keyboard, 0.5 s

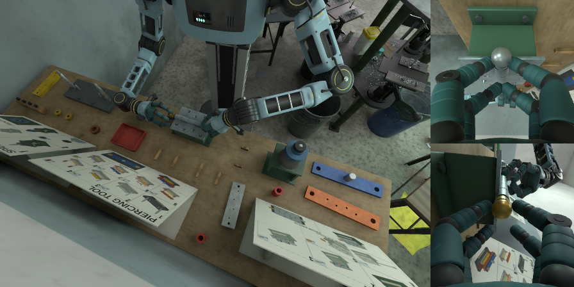R -215 677 422, 92 0 -38, 4 -100 9, 22, tips 18 -19 131, 19 19 132, -19 18 131, -19 -19 131. L -55 660 376, -59 77 25, -39 0 -92, 12, tips 18 13 130, 19 -15 131, -19 -6 128, -19 6 128. Base. Camera 1558, -3 91 41, 100 4 0

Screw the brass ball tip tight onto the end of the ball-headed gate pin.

R> d3 r11 w8 k39 j16 L> x12
